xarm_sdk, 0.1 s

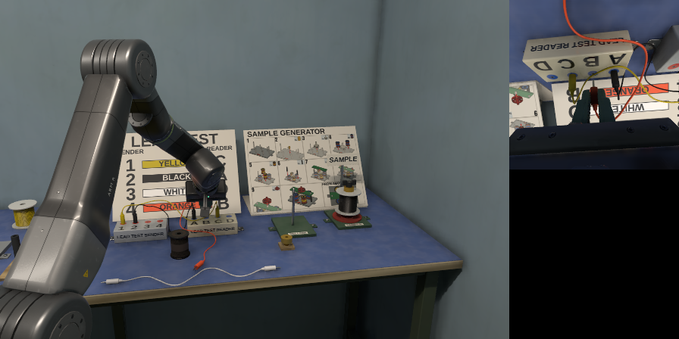R 676 324 89, 45 53 -71, -76 65 0, 11. Base. Camera -83 -516 535, 73 62 -29, 65 -76 0
arm.set_servo_cartesian([675.9, 323.5, 88.5, 179.8, 44.4, -130.4])
arm.set_gripper_position(84)
base.move(0.0, 0.0, 0.0)

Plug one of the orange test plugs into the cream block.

arm.set_servo_cartesian([676.9, 324.8, 86.6, 180.0, 44.4, -130.4])
arm.set_gripper_position(1)
base.move(0.1, -0.2, 0.0)
